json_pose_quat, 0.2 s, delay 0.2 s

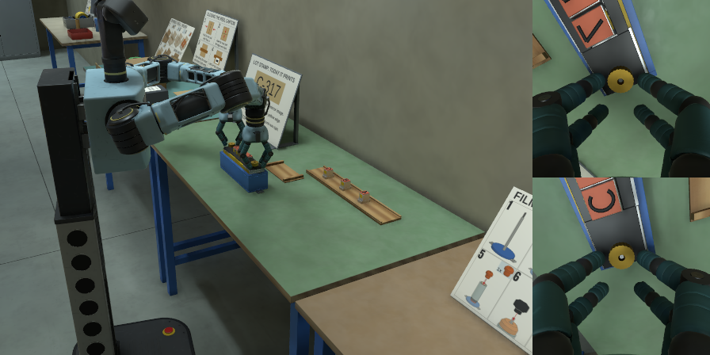R 467 38 103, 0 0 -100, 100 -8 0, 30, tips 18 -23 131, 19 23 131, -19 22 131, -19 -22 131. L 434 261 102, 0 0 -100, -97 23 0, 30, tips 19 23 131, 19 -23 131, -19 -22 131, -19 22 131. Base. Camera 57 -1567 826, 24 87 -42, 96 -27 0
{"right": {"position": [0.467, 0.038, 0.103], "rotation": [0.001, 0.734, 0.679, -0.002], "gripper": 0.030, "thumb": [0.018, -0.023, 0.131], "index": [0.019, 0.023, 0.131], "middle": [-0.019, 0.022, 0.131], "ring": [-0.019, -0.022, 0.131]}, "left": {"position": [0.434, 0.261, 0.102], "rotation": [0.000, -0.620, 0.785, -0.003], "gripper": 0.030, "thumb": [0.019, 0.023, 0.131], "index": [0.019, -0.023, 0.131], "middle": [-0.019, -0.022, 0.131], "ring": [-0.019, 0.022, 0.131]}, "base": [0.000, 0.000, 0.000]}

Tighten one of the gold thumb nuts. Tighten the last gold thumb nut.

{"right": {"position": [0.484, 0.047, 0.103], "rotation": [0.000, 0.286, 0.958, -0.003], "thumb": [0.018, -0.023, 0.132], "index": [0.019, 0.022, 0.131], "middle": [-0.019, 0.023, 0.131], "ring": [-0.019, -0.023, 0.131]}, "left": {"position": [0.416, 0.256, 0.102], "rotation": [-0.002, -0.929, 0.370, 0.001], "middle": [-0.019, -0.023, 0.131], "ring": [-0.019, 0.023, 0.131]}}
